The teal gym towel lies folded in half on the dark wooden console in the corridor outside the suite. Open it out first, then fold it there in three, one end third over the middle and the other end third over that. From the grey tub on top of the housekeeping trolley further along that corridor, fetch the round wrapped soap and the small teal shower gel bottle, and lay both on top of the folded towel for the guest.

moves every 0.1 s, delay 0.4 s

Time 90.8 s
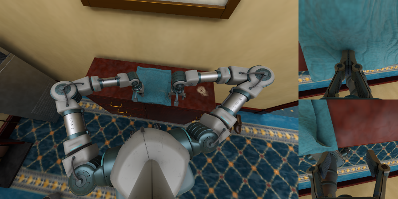C568 R550657318519598497597481486071e618592312 L488675331519598497597481486000e410600296 E484568

R491505499 L535490533500500496500e542509514
R491506498 L538495532500500496500
R491508499 L539499529500500495500
R490511499 L540506524500500494500
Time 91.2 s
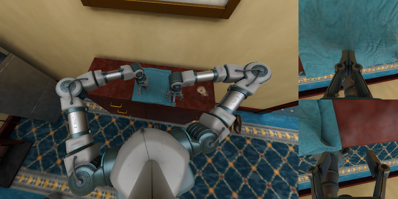C568 R546659318519598497597481486071e614590315 L498666340522598497596478486000e418597299 E484568

R490515499 L540514520500499494500
R492517500 L533518515501499496500
R494518499 L523520509501500497500
R497517498 L512519504
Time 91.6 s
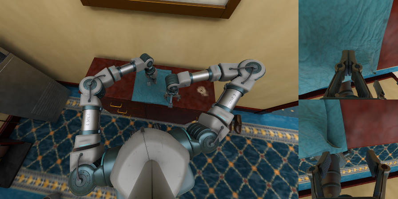C568 R542663317519598497597481486070e609590318 L514664354528596495595471486000e437602303 E484568

R498514498e498506503 L504516500e512510498
R499507499 L500508499
hold
hold
